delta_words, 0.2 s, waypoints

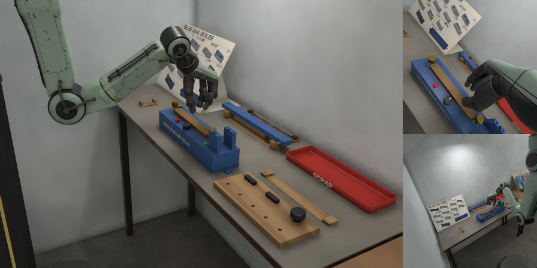R -2 521 1290, 0 100 1, 65 -1 76, 28, tips 19 33 149, 31 80 150, 8 80 150, -14 49 80. Base. Camera 671, 1 43 90, 100 -2 0

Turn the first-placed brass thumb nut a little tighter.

R right 19 up 2 near 34 ccw 8 open 1t500500500i500500500m500500500r500500500 B500500500
